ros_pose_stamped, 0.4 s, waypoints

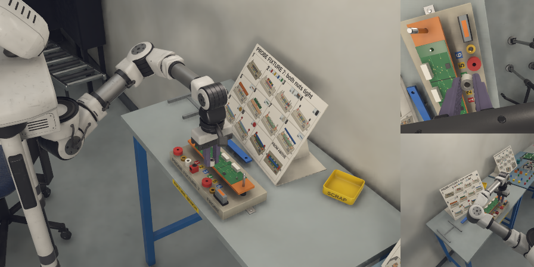R 633 -215 125, 0 0 -100, -99 -17 0, 19. Base. Camera 178 -1259 1097, 30 74 -61, 93 -37 0
pose: {position: {x: 0.6332, y: -0.2151, z: 0.1254}, orientation: {x: 0.763, y: -0.646, z: -0.001, w: 0.002}}
gripper: {position: 0.0188}
base: {forward: 0.0000, left: 0.0000, turn_left: 0.000}

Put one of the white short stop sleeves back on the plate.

pose: {position: {x: 0.7022, y: -0.2948, z: 0.1441}, orientation: {x: 0.764, y: -0.646, z: 0.000, w: 0.000}}
gripper: {position: 0.0000}
